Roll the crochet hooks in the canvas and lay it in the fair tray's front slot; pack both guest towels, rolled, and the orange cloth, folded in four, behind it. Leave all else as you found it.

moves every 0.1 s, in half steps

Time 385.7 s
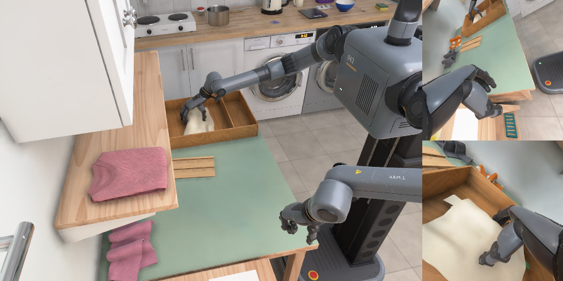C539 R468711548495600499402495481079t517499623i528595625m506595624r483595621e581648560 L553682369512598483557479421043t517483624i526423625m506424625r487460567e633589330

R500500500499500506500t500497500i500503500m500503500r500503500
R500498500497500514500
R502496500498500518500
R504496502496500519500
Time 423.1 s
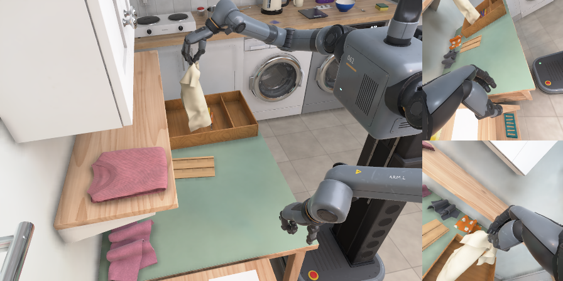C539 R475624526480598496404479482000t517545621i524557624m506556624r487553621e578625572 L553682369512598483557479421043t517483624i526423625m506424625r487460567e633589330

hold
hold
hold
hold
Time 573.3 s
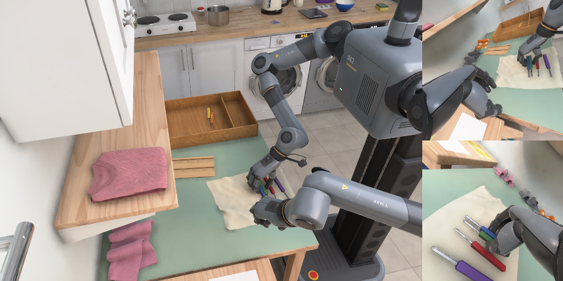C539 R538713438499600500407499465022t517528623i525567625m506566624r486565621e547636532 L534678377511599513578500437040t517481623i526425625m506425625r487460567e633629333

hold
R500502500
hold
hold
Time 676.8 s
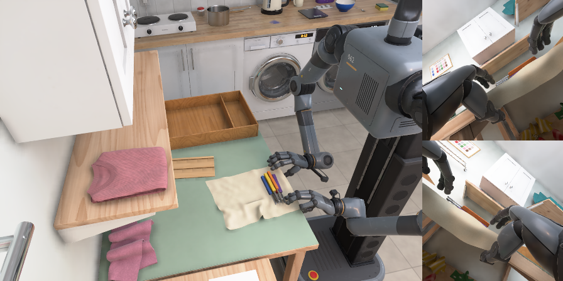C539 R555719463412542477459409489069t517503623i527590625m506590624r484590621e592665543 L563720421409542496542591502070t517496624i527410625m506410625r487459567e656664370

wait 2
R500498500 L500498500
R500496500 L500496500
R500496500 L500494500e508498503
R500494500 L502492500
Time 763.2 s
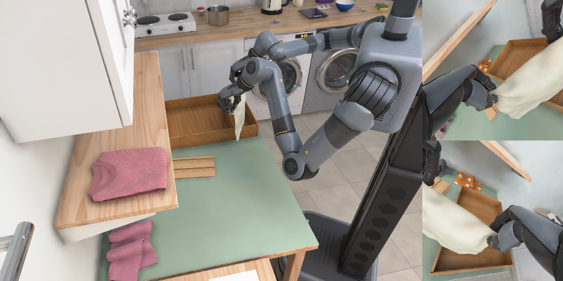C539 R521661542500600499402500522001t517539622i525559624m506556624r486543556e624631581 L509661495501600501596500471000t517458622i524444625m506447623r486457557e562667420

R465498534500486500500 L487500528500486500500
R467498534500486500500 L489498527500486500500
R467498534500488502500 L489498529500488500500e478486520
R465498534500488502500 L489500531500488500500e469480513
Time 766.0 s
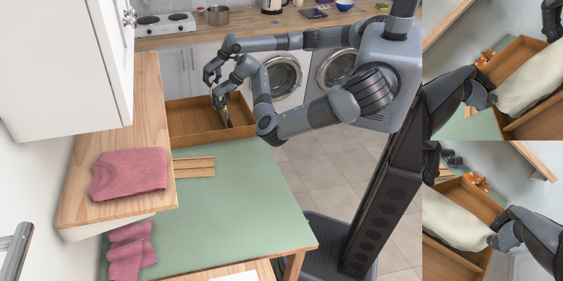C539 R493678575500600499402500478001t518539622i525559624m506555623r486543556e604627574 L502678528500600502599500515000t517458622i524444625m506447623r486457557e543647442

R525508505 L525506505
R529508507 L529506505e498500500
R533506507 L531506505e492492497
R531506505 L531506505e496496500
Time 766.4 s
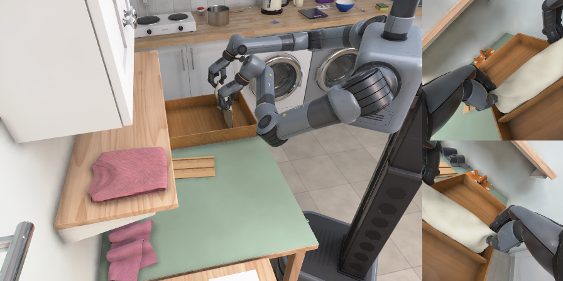C539 R499680576500600499402500478001t518539622i525559624m506555623r486543556e610629577 L508680529499600502599500515000t517458622i524444625m506447623r486457557e543647442

R531506505 L531508505e504502504
R529508505 L529508505e504502504
R527506505 L527508505e500498502
R527508505 L524508503e494494503
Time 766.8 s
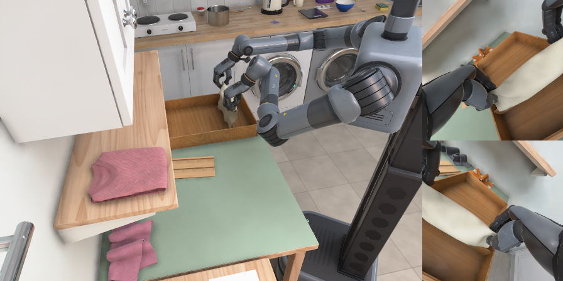C539 R505682578500600499402500478001t518539622i525559624m506555623r486543556e617629579 L514682530499600502599500515000t517458622i524444625m506447623r486457557e543647443

R524508503 L526508503e498496502
R526508503 L526506503e500498504
R526506503 L527506505e500498504
R525510505 L525508505e498496504
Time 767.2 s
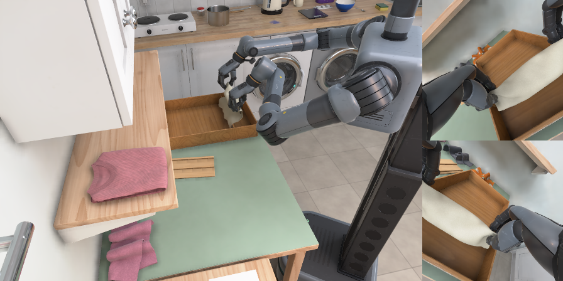C539 R511684578500600498402500478001t518539622i525559624m506555623r486543556e622630581 L520684531500600502599500515000t517458622i524444625m506447623r486457557e543647443

R521510504 L523510504e498496504
R519510504 L516510502e500500504
R512510503 L512512503e502502502
R510514501500498498500 L510514501e500500502
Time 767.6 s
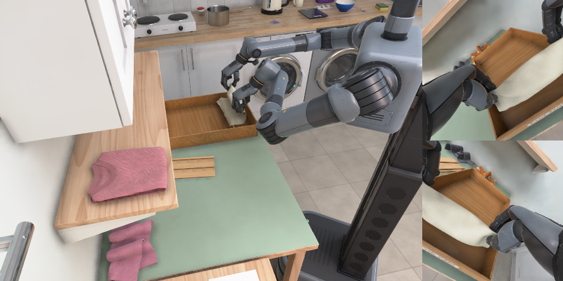C539 R514686579500600498402500478001t518539622i525559624m506555623r486543556e626631582 L523686532500600502599500515000t517458622i524444625m506447623r486457557e543646444

R508516501 L508516501500500498500e496496500
R506518501500500498500 L506516501e496494498
R506518501 L506518499502500498500e496496498
R506520499502500498500 L506520499e500500498
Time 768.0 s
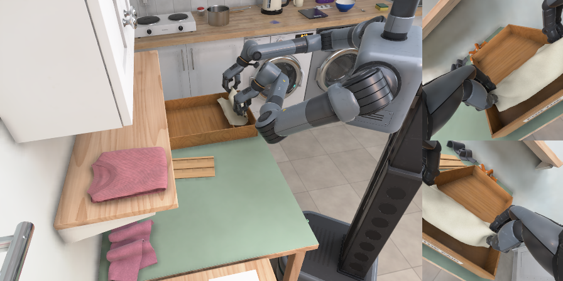C539 R516690580502600498403501478001t518539622i525559624m506555623r486543556e627632582 L525691532501600502599499515000t517458622i524444625m506447623r486457557e542645444

R506522499 L506522499500500498500e504504500
R504520500500500498500 L504522500500500498500
R504520500 L502520500
R502518500 L502516502502500498500
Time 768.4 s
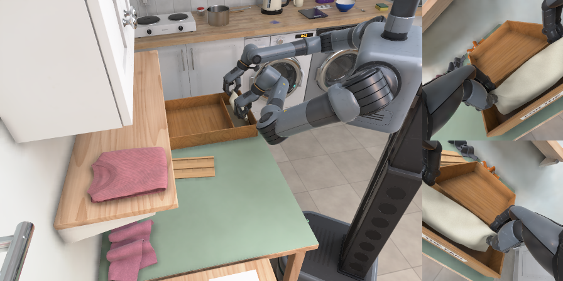C539 R517695579503600499403503478001t518539622i525559624m506555623r486543556e626633581 L526695532502600502599498515000t517458622i524444625m506447623r486457557e543646444

R500514502 L502514500
R500508500502500498500 L500510498
R500506498 L500506498
R500502500500500500500
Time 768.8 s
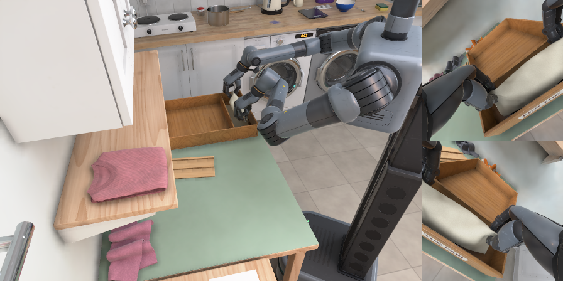C539 R517697580504600499403504478001t518539622i525559624m506555623r486543556e626634580 L526697532503600503599497515000t517458622i524444625m506447623r486457557e544647444

R500500500
hold
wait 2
R500492500 L500494500
R500486500 L500486500
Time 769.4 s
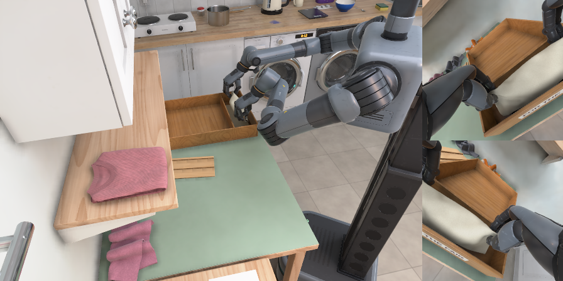C539 R517697580504600499403504478001t518539622i525559624m506555623r486543556e626634581 L526697532503600503599497515000t517458622i524444625m506447623r486457557e544647444

R500478500 L500478500
R500472498 L500472500
R500466498 L500466498
R500462500500500502500e505480512 L498462498
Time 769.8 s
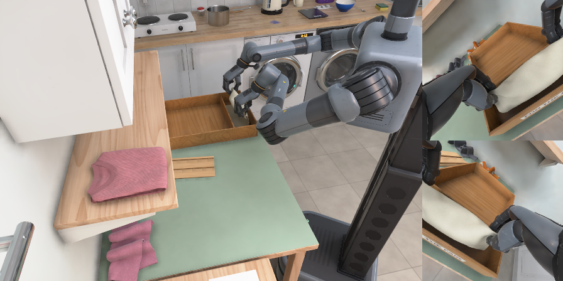C539 R517691580504600499403503478001t518539622i525559624m506555623r486543556e626632582 L526691532503600503599497515000t517458622i524444625m506447623r486457557e543646444

R498454498 L496456498498500502500
R496452498 L496452500e487482507
R494452499498500500500 L496454500e486480505
R494456499 L494456499
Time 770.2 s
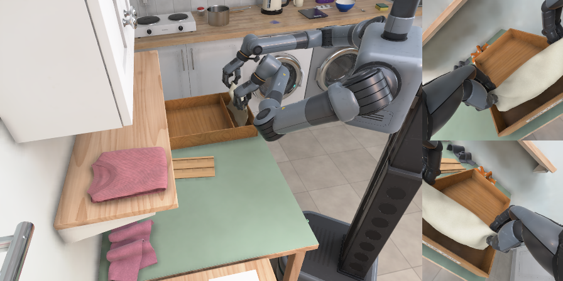C539 R516681579503600499403502478001t518539622i525559624m506555623r486543556e627628584 L525681532502600502599498515000t517458622i524444625m506447623r486457557e540643445

R492458499500500502500 L492460497500498502500
R492464497500500502500 L492466497
R492468497 L492468499500500502500
R492472499498500502500 L490472499
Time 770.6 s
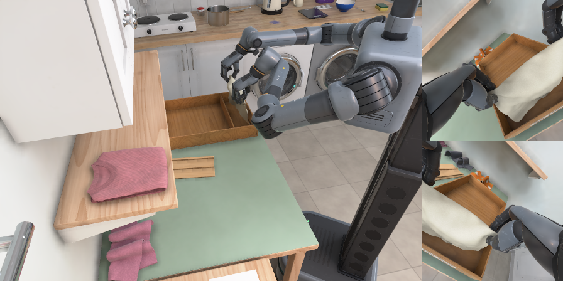C539 R514673579501600499402501478001t518539622i525559624m506555623r486543556e626625584 L523673532501600502599499516000t517458622i524444625m506447623r486457557e539641445

R490478499 L488478497498500502500
R488482497 L488482497
R479484494 L479486496
R469486493 L469488493
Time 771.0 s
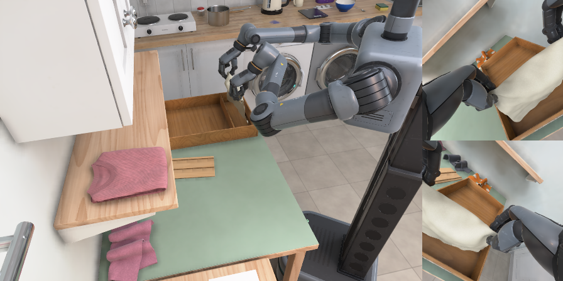C539 R511669578500600498402500478001t518539622i525559624m506555623r486543556e623624584 L520669531500600501599500516000t517458622i524444625m506447623r486457557e538639445

R457490490 L459490490
R448490487 L451490489
R446490487 L447492489e482482486
R451492489 L449492489
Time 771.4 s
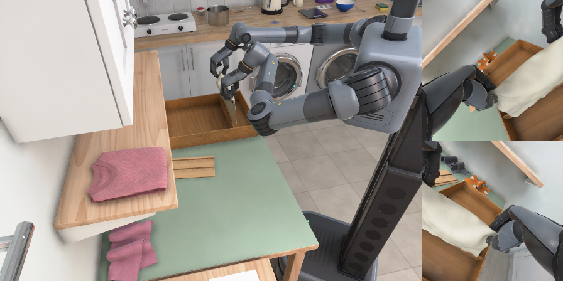C539 R500667576501600498402500478001t518539622i525559624m506555623r486543556e612623580 L509667529500600501599500516000t517458622i524444625m506447623r486457557e535636443

R457494492 L457494490
R467496493 L467494493
R481500496 L479500496
R494504499 L494506499
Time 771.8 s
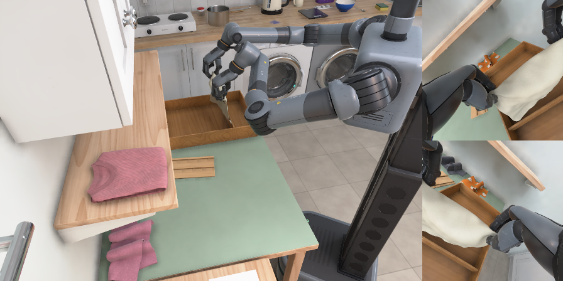C539 R492666575501600498402500478001t518539622i525559624m506555623r486543556e604622576 L501666528500600501599500516000t517458622i524444625m506447623r486457557e533634441

R500516500 L500518500
R500528500 L502528500
R500538500 L502538500
R500542500 L500542500
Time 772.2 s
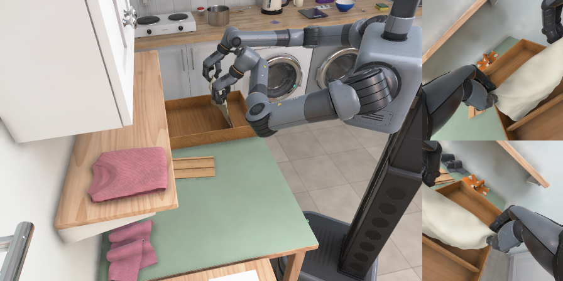C539 R492672575501600498402500478001t518539622i525559624m506555623r486543556e604625575 L501672528500600501599500516000t517458622i524444625m506447623r486457557e534636441

R500542500 L500542498
R502536500 L502536498
R504532498 L504532500
R506528499 L504528500e504504498
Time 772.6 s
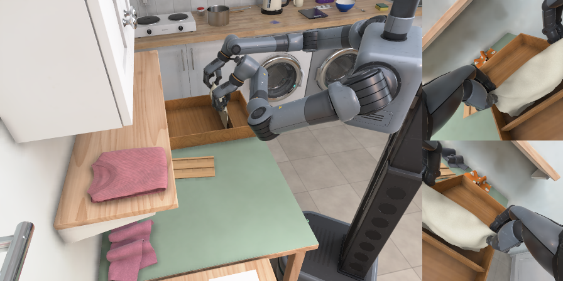C539 R492681575501600498402500478001t518539622i525559624m506555623r486543556e604628573 L502681528500600501599500516000t517458622i524444625m506447623r486457557e536639440

R508526501 L508526501e504504498
R512526503 L512524503e506508499
R514524503 L516522502e506510501
R517518504 L516520502
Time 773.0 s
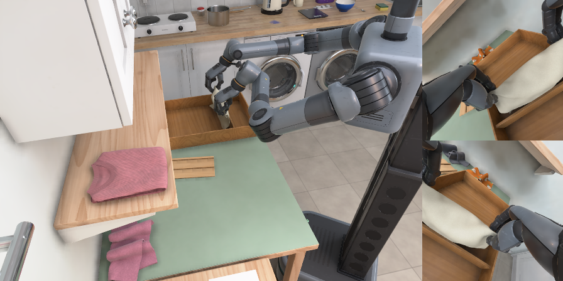C539 R495686575500600498402500478001t518539622i525559624m506555623r486543556e606631573 L504686528500600501599500516000t517458622i524444625m506447623r486457557e537641440

R519514504 L516516502
R518510502 L518510502
R518506502 L519506504
R521506504 L521506504
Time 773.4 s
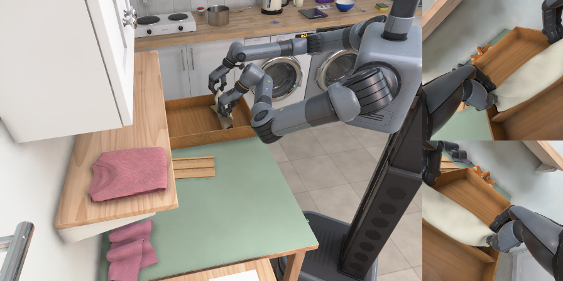C539 R499689576500600498402500478001t518539622i525559624m506555623r486543556e610632575 L508689529500600501599500516000t517458622i524444625m506447623r486457557e538642441

R521504506e522494514 L523504504
R523504504e524496514 L524504503
R524502503 L524504503
R523502504 L523504504
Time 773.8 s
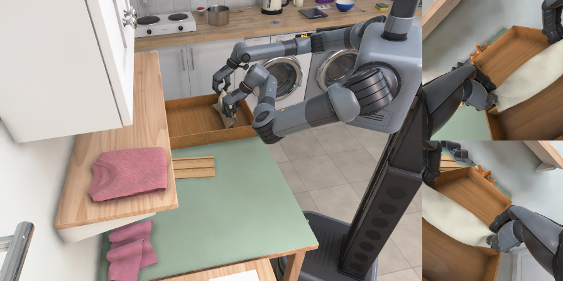C539 R504690577500600498402500478001t518539622i525559624m506555623r486543556e615632578 L513691530500600501599500515000t517458622i524444625m506447623r486457557e540644442

R521502504 L521502504
R520506502 L521504504
R521504504 L521504504
R521504504 L521504504
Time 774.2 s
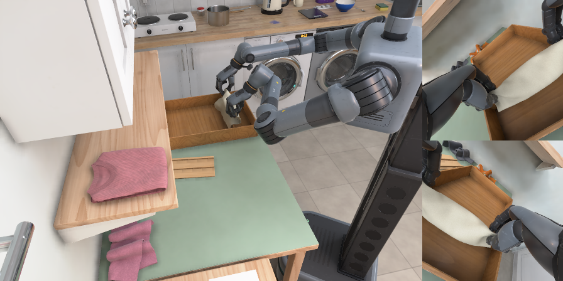C539 R508691578500600498402500478001t518539622i525559624m506555623r486543556e620632579 L517691531500600502599500516000t517458622i524444625m506447623r486457557e541645443

R519506504 L518506502
R516506502 L516506502
R512506503 L512506503
R508506501 L510506501
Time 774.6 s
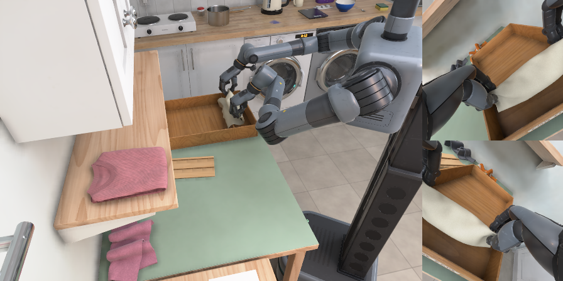C539 R512693579500600498402500478001t518539622i525559624m506555623r486543556e623633580 L521693532500600501599500516000t517458622i524444625m506447623r486457557e543646444

R506508501 L506508499
R506510501 L504510500
R504512500 L504512500
R502512500 L504512500
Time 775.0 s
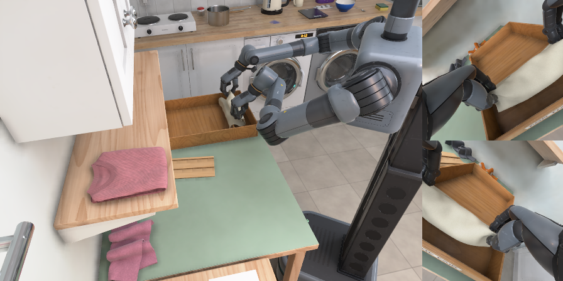C539 R513695579501600498402500478001t518539622i525559624m506555623r486543556e624634580 L522695532500600501599500516000t517458622i524444625m506447623r486457557e543647444

R502514500 L502514500
R502514500 L502516500
R502514500 L502514500e500498500
R502514500 L502512500
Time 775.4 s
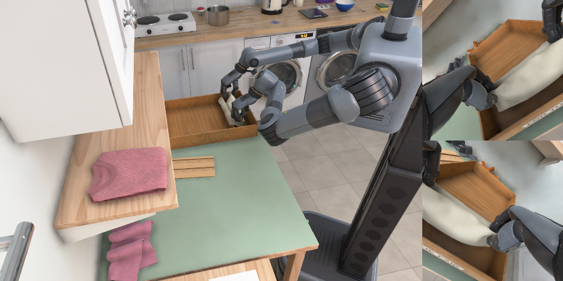C539 R513698579501600498402500478001t518539622i525559624m506555623r486543556e624635579 L522698532500600501599500515000t517458622i524444625m506447623r486457557e544648444

R502512500 L500512500
R500510498 L500510500
R500506500 L500506500
R500504500 L500504500
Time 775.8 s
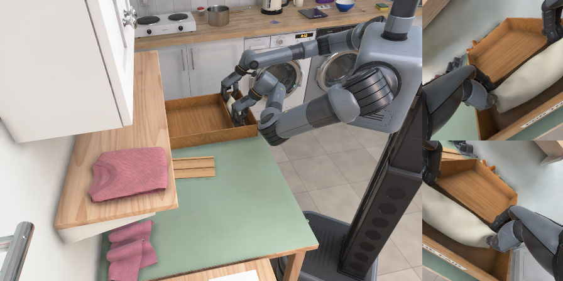C539 R513701579501600498402500478001t518539622i525559624m506555623r486543556e623636579 L522701532500600501599500516000t517458622i524444625m506447623r486457557e544648444

hold
hold
L502500498
hold
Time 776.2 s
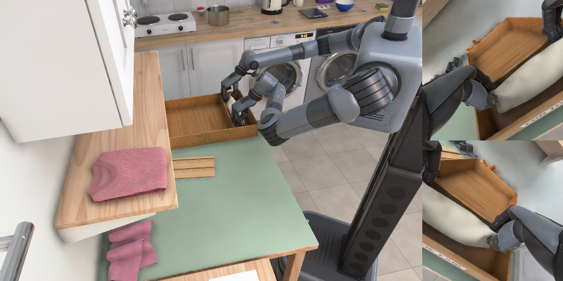C539 R513701579501600498402500478001t518539622i525559624m506555623r486543556e623636579 L522701532500600501599500516000t517458622i524444625m506447623r486457557e545648444

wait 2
R502500500 L500500500
R502502500 L500502500
R500506500 L500504500
R500508500 L500508500
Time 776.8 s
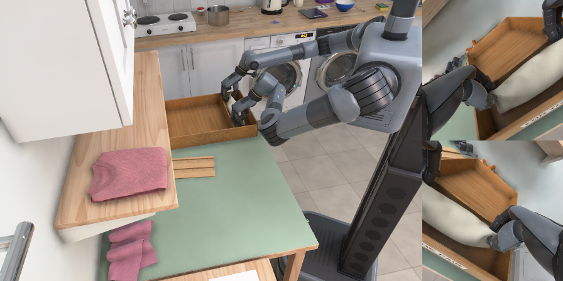C539 R513702579500600498402500478001t518539622i525559624m506555623r486543556e623636579 L522702532500600501599500516000t517458622i524444625m506447623r486457557e545648444

R500508500 L500510500
R500510498 L500510500
R500510498 L502510500
R500510500502500500500 L502510500
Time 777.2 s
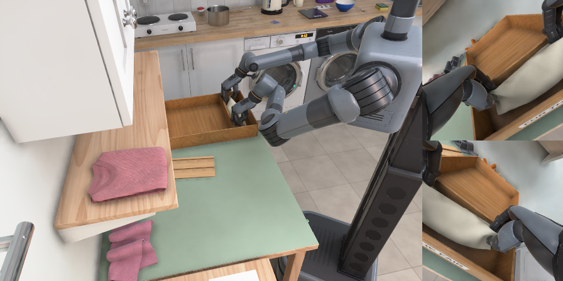C539 R513704579501600498402500478001t518539622i525559624m506555623r486543556e623637578 L522704532500600501599500516000t517458622i524444625m506447623r486457557e545649444

R500510500 L500510500
R502512500 L500510500
R500498500 L500496498
L498494498
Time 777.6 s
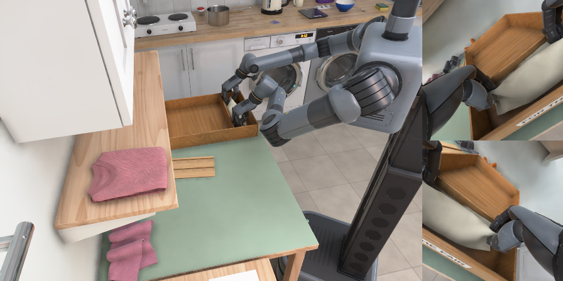C539 R514705579500600499402500478001t518539622i525559624m506555623r486543556e623637578 L523705532500600501599500515000t517458622i524444625m506447623r486457557e546649444

hold
hold
hold
hold
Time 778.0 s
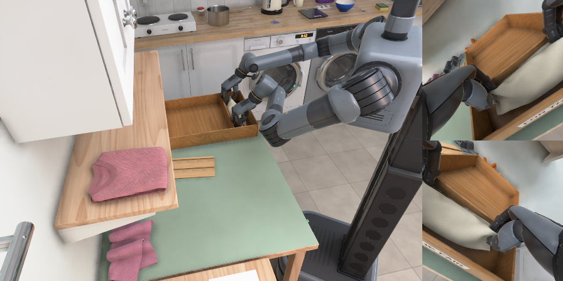C539 R513704579501600499402500478001t518539622i525559624m506555623r486543556e623637578 L522705532500600501599500516000t517458622i524444625m506447623r486457557e546649444

R502500500
R504502500 L504500500
R506502499 L508502501
R508504499 L510504501502500500500
